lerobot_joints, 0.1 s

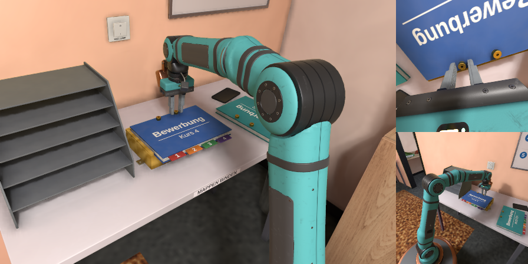R joints 21 15 90 0 75 -7, 754 -261 96, -1 0 -100, 23 97 0, 26. Base. Camera 60 382 641, 56 -62 -56, -70 -70 8
{"j1.pos": 20.6, "j2.pos": 15.0, "j3.pos": 90.1, "j4.pos": 0.0, "j5.pos": 75.0, "j6.pos": -7.4, "grip.pos": 23, "forward.pos": 0.0, "left.pos": 0.0, "turn_left.pos": 0.0}

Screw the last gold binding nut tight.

{"j1.pos": 20.5, "j2.pos": 15.0, "j3.pos": 90.2, "j4.pos": -0.2, "j5.pos": 74.9, "j6.pos": -46.7, "grip.pos": 23, "forward.pos": 0.0, "left.pos": 0.0, "turn_left.pos": 0.0}
